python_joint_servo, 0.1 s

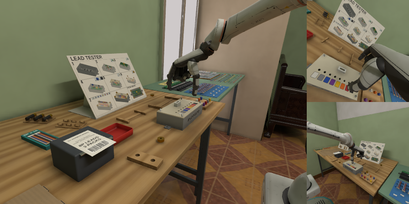R joints 37 -1 109 20 48 -62, 561 -250 124, 7 1 -100, 99 -10 7, 76, tips 21 -1 176, 21 131 178, 8 62 106, -14 57 93, -30 56 84. Torso joints 319. Base. Camera 255 513 317, 49 -82 -31, -85 -52 2
arm.servo_j([0.643, -0.017, 1.898, 0.350, 0.832, -1.089])
arm.gripper.move(0.076)
arm.move_thumb(0.021, -0.001, 0.176)
arm.move_index(0.021, 0.131, 0.178)
arm.move_middle(0.008, 0.062, 0.106)
arm.move_ring(-0.014, 0.057, 0.093)
arm.move_little(-0.030, 0.056, 0.084)
torso.move(0.319)
base.move(0.000, 0.000, 0.000)

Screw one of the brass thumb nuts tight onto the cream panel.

arm.servo_j([0.654, -0.005, 1.892, 0.343, 0.813, -1.058])
arm.gripper.move(0.061)
arm.move_thumb(0.021, 0.012, 0.176)
arm.move_index(0.021, 0.119, 0.178)
arm.move_ring(-0.014, 0.057, 0.094)
